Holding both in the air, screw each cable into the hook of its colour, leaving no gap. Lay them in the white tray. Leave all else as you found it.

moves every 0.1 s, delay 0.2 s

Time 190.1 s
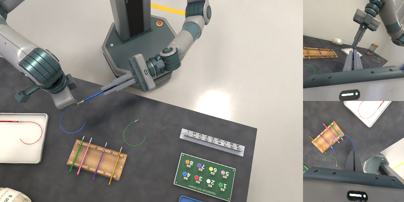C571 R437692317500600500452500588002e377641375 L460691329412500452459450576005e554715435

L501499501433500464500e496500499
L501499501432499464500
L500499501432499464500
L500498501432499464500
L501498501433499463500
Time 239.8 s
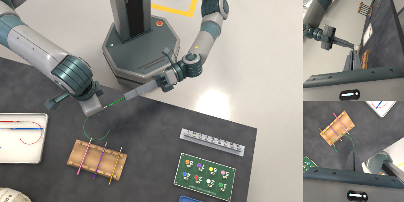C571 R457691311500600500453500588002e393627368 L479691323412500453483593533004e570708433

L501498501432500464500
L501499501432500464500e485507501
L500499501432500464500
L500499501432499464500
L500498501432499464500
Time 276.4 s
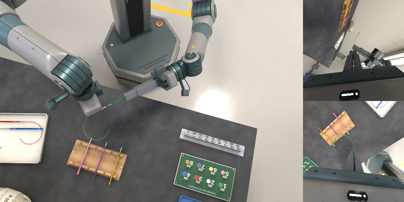C571 R457691311500600500453500588002e393628368 L479691323412500453527417450004e560714435

L501499501452499474500
hold
hold
hold
hold
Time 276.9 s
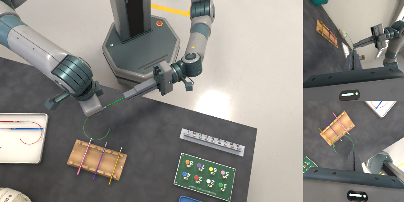C571 R457691311500600500453500588002e393628368 L479691323412500453488403522004e559715435

hold
L500498502520500511510
L500498502541500522500
L500498502557500531500e499498498
L501499502564500534500
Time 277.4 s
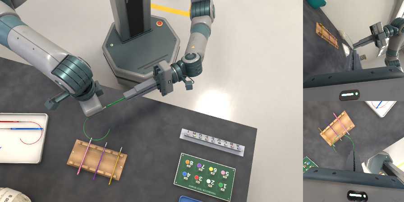C571 R457691311500600500453500588002e393628368 L479691323412500453488403522011e559715435

L501499502566500536500
L501499501567500536500
L500498501567500536500
L500498501567500536500e501497498
L500498502567500537500
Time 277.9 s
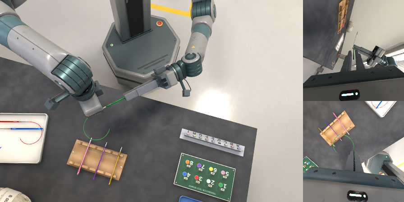C571 R457691311500600500453500588002e393628368 L479691323412500453530423444014e560714435

L500498502567500537500
L500499502567500537500
L501499502568500536500
L501499502568500536500
L501498502568500536500e503495498
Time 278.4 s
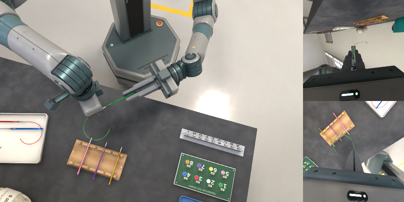C571 R457691311500600500453500588002e393628368 L479691323412500453547516413014e562714434

L501498502567500536500
L500499502567500536500
L500499502567500536500
L500499501567500537500
L501498501567500537500
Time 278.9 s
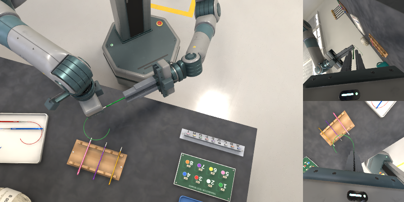C571 R457691311500600500453500588002e393627368 L479691323412500453517594469014e564712434

L501498502568500536500
L501498502568500536500e508493496
L501499502568500536500
L500499502567500536500
L500498501567500536500
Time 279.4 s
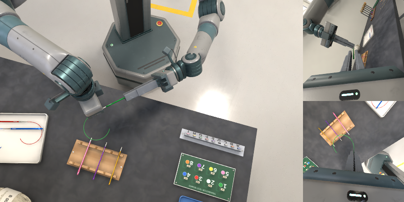C571 R457691311500600500453500588002e393627368 L479691323412500453470578556014e568710433

L500498502567500536500
L501499502567500537500
L501498502567500537500
L500499502564500535500e507489496
L501499502547500525500
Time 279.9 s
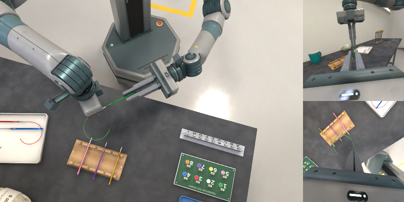C571 R457691311500600500453500588002e393628368 L479691323412500452453485587014e573706432

L501499502527501515500
hold
L500499502504500502486
hold
hold
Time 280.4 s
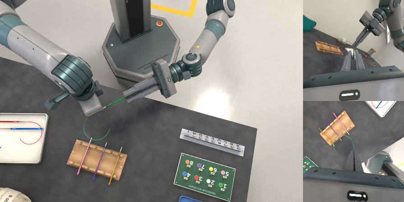C571 R457691311500600500453500588002e393628368 L479691323412500452468426560014e576703432

L500498501500500500500
L500498501497500498500
L500498501480500489500
L500499501460500478500
L500499501444500470500
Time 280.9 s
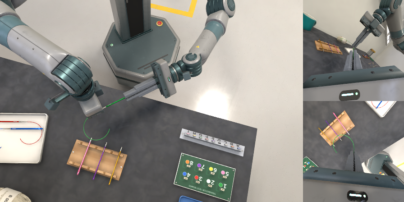C571 R457691311500600500453500588002e393628368 L479691323412500453468426559004e576703431

L500499502436500466500
L500499501434499465500
L500499501433499464500
L501499501433499464500e484511502
L501499501432499464500
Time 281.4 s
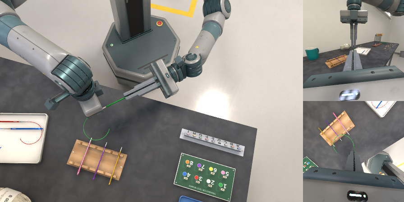C571 R457691311500600500453500588002e393628368 L479691323412500453453494588004e572706432

L501499501432499464500
L500499501432499464500
L500498501432499464500
L500498501433499464500
L500499501433499464500
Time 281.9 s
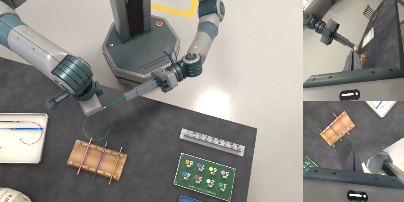C571 R457691311500600500453500588002e393628368 L479691323412500453474583549004e567710433

L501498501432499464500
L500499501432500464500
L500498501432500464500
L500499501432500464500e489503500
L500499502432499464500
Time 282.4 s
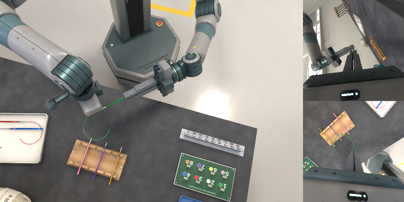C571 R457691311500600500453500588002e393628368 L479691323412500453521590461004e564712434

L500499502432499464500
L500498502432499464500
L501498501433500463500
L500498501433500463500
L500499501433500463500e492500499
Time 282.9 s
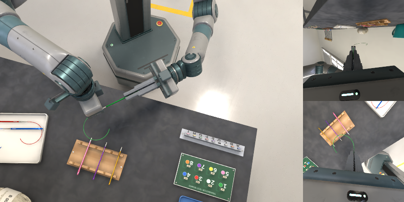C571 R457691311500600500453500588002e393628368 L479691323412499453547507412004e562714434

L500499501432499464500
L500499501432499464500
L500499501432499464500
L501499501433499463500
L501499501436499465500
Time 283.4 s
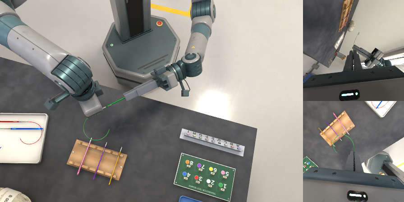C571 R457691311500600500453500588002e393628368 L479691323412500453527417451004e559715435

L501498501453500474500
L500499501472500485500
hold
L500499502
hold
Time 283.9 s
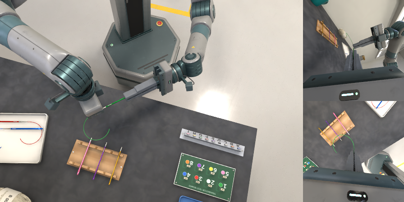C571 R457691311500600500453500588002e393628368 L479691323412500453488403522004e559715435

hold
L500498502518500509510
L500498501536500519509e497498498
L500498501550500527500
L501499501552500528500
